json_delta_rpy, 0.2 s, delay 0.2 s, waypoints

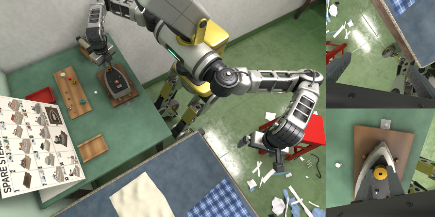R 328 -259 102, 0 0 -100, -97 -23 0, 24. L 90 479 147, 0 0 -100, 57 -82 0, 110. Base. Camera 463 395 863, -25 -35 -90, -79 61 -1

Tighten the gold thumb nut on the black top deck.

{"right": {"position": {"x": 0.9, "y": -0.2, "z": 0.8}, "rotation": {"roll": 0.0, "pitch": 0.0, "yaw": -24.7}, "grip": 0.00}, "left": {"position": {"x": 0.1, "y": 0.0, "z": -0.2}, "rotation": {"roll": -0.1, "pitch": 0.1, "yaw": -0.7}}}
